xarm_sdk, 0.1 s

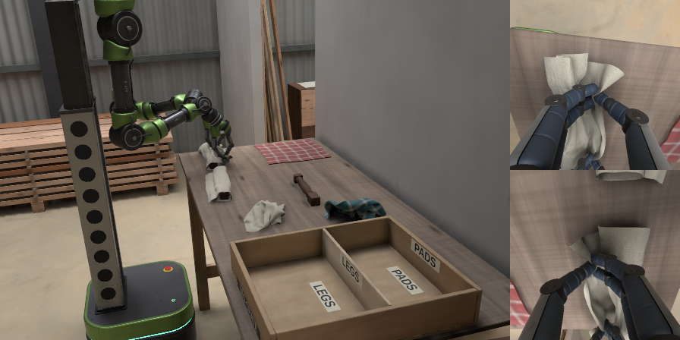R 437 -75 46, 4 0 -100, -100 0 -4, 0, tips 0 -8 146, 12 4 147, -12 3 147. L 430 82 43, 4 0 -100, 100 0 4, 0, tips 0 7 146, 12 -5 147, -12 -5 147. Base. Camera 104 -1969 685, 23 91 -35, 97 -26 -4
right.set_servo_cartesian([436.8, -74.8, 45.9, -177.5, -0.2, -89.8])
right.set_gripper_position(0)
right.move_thumb(0.0, -7.9, 145.9)
right.move_index(11.5, 4.0, 147.0)
right.move_middle(-11.5, 3.1, 147.3)
left.set_servo_cartesian([430.3, 82.1, 43.4, 177.6, 0.2, 90.0])
left.set_gripper_position(0)
left.move_thumb(0.0, 6.7, 145.8)
left.move_index(11.5, -4.7, 147.3)
left.move_middle(-11.5, -5.2, 147.3)
base.move(0.0, 0.0, 0.0)

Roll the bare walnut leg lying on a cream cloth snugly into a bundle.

right.set_servo_cartesian([428.9, -74.8, 53.9, -176.7, -0.1, -89.9])
right.move_thumb(0.0, 0.8, 142.3)
right.move_index(11.5, -2.4, 144.4)
right.move_middle(-11.5, -4.0, 144.6)
left.set_servo_cartesian([422.4, 81.1, 49.8, 176.6, 0.0, 90.0])
left.move_thumb(0.0, -1.6, 142.5)
left.move_index(11.5, 3.0, 143.9)
left.move_middle(-11.5, 2.4, 144.0)
base.move(-0.1, 0.0, 0.0)
